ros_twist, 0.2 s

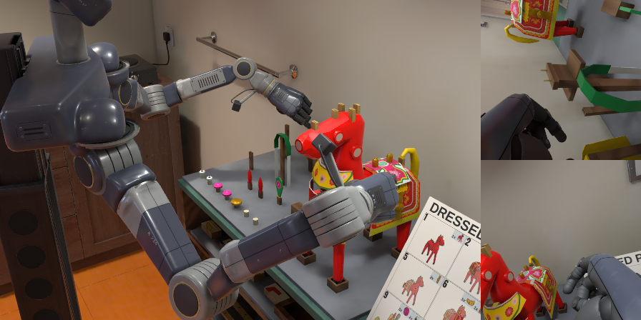R 502 -381 339, 3 86 -51, 99 4 13, 20, tips 17 23 106, 17 72 107, 6 44 74, -10 40 66, -21 39 60. L 629 296 183, 64 18 -74, -29 96 -3, 11, tips 15 -28 124, 15 -65 125, 6 -44 74, -10 -40 66, -22 -39 60. Base. Camera 134 -1200 832, 18 88 -44, 98 -21 -4

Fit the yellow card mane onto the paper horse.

right_twist: {linear: {x: 0.000, y: 0.000, z: 0.000}, angular: {x: 0.00, y: 0.00, z: 0.00}}
right_gripper: {position: 0.020}
right_thumb: {thumb_x: 0.000, thumb_y: 0.000, thumb_z: 0.000}
right_index: {index_x: 0.000, index_y: 0.000, index_z: 0.000}
right_middle: {middle_x: 0.000, middle_y: 0.000, middle_z: 0.000}
right_ring: {ring_x: 0.000, ring_y: 0.000, ring_z: 0.000}
right_little: {little_x: 0.000, little_y: 0.000, little_z: 0.000}
left_twist: {linear: {x: 0.031, y: 0.039, z: -0.048}, angular: {x: 0.00, y: 0.00, z: 0.00}}
left_gripper: {position: 0.012}
left_thumb: {thumb_x: 0.000, thumb_y: 0.000, thumb_z: 0.000}
left_index: {index_x: 0.000, index_y: 0.000, index_z: 0.000}
left_middle: {middle_x: 0.000, middle_y: 0.000, middle_z: 0.000}
left_ring: {ring_x: 0.000, ring_y: 0.000, ring_z: 0.000}
left_little: {little_x: 0.000, little_y: 0.000, little_z: 0.000}
cmd_vel: {linear: {x: 0.000, y: 0.000}, angular: {z: 0.00}}
